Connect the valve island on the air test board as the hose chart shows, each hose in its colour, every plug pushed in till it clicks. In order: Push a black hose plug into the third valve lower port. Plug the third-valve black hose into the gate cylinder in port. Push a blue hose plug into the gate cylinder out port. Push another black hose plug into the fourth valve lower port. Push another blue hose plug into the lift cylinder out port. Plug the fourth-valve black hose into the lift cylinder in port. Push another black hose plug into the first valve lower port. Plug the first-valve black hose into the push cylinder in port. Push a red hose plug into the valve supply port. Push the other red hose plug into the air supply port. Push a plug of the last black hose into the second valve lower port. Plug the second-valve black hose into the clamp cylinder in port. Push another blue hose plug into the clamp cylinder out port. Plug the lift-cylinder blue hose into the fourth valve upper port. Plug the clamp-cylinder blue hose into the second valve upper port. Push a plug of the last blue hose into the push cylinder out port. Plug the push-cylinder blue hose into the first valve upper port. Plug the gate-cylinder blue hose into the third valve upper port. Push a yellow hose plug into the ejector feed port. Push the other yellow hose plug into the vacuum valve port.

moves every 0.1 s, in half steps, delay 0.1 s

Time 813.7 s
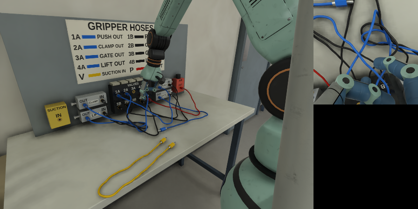C522 R490562431479597512402480494033t500529602i519511647m480512646e537444369

R575528467488438496500
R566552470485442499500
R553572476484448501500
R537576484486464502500
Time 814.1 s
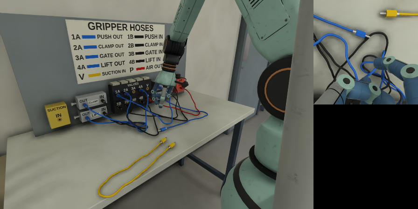C522 R506570423480598494414479453033t500529602i519511647m480512646e541444372

R522566491492482501500
R511538496
R503512497500498500500
hold
